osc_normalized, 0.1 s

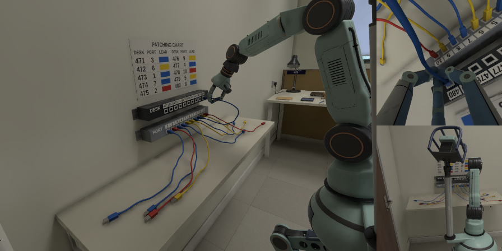R 534 -117 205, 53 3 -84, 77 38 51, 0, tips 0 -10 147, 4 1 142, -9 2 146. Base. Camera 42 728 413, 57 -75 -33, -80 -59 -6

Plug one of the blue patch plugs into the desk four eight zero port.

[0.006, 0.000, 0.006, 0.000, 0.000, 0.000, 1.00, 0.000, 0.000, 0.000, 0.000, 0.000, 0.000, 0.010, 0.009, 0.002, 0.000, 0.000, 0.000]
